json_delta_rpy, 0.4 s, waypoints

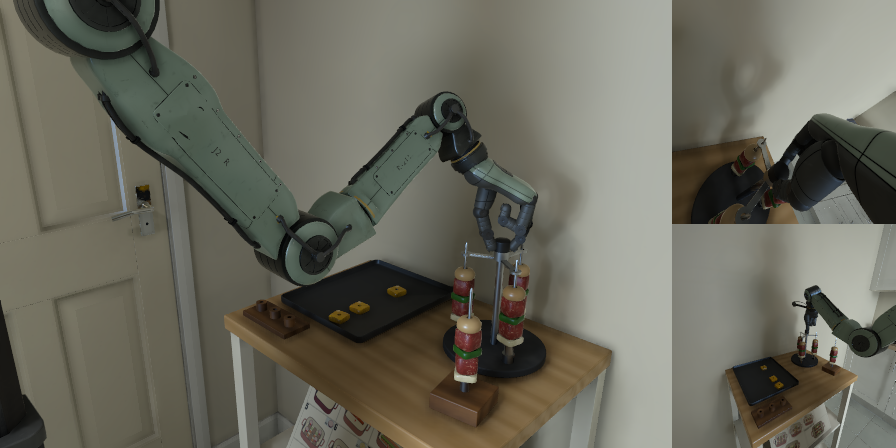R 716 -129 229, 0 0 -100, 61 -79 1, 10, tips 16 36 148, 21 75 149, 8 54 76, -14 52 67. Base. Camera -153 -614 584, 65 69 -32, 73 -69 -1

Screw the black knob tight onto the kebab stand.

{"arm": {"position": {"x": 3.4, "y": 1.4, "z": 0.2}, "rotation": {"roll": 0.3, "pitch": 0.3, "yaw": -4.4}, "grip": 0.00, "thumb": {"thumb_x": 12.6, "thumb_y": 29.8, "thumb_z": -10.4}, "index": {"index_x": 3.8, "index_y": -23.7, "index_z": -8.8}, "middle": {"middle_x": 0.0, "middle_y": -0.3, "middle_z": 0.3}, "ring": {"ring_x": 0.0, "ring_y": -0.9, "ring_z": -0.1}}, "base": {"forward": 0.1, "left": 0.0, "turn_left": 0.0}}
